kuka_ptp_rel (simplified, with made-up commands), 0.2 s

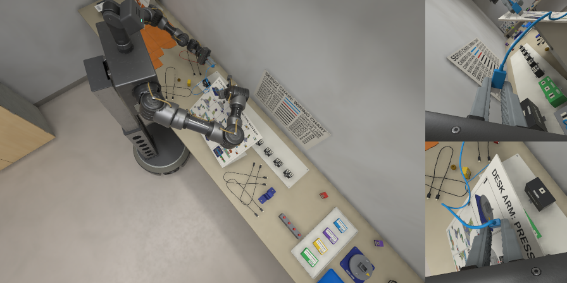R joints 73 42 -81 107 -59 3 62, 496 -129 1094, 1 59 -81, 100 -2 0, 15. L joints 38 43 -79 86 8 32 -9, 537 118 1038, 36 -93 0, -49 -19 -85, 15. Torso joints 930. Base. Camera 93 -761 2284, 18 28 -94, 93 -37 6

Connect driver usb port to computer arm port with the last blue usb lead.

R: PTP_REL {A1 -0.02, A2 0.03, A3 -0.01, A4 -0.11, A5 0.02, A6 0.08, A7 -0.11}
R: GRIP(0.0)
L: PTP_REL {A1 0.03, A2 -0.06, A3 -0.01, A4 -0.06, A5 -0.03, A6 -0.03, A7 0.01}
L: GRIP(0.0)
SET_base({forward 2.4, left 0.0, turn_left 1.20})
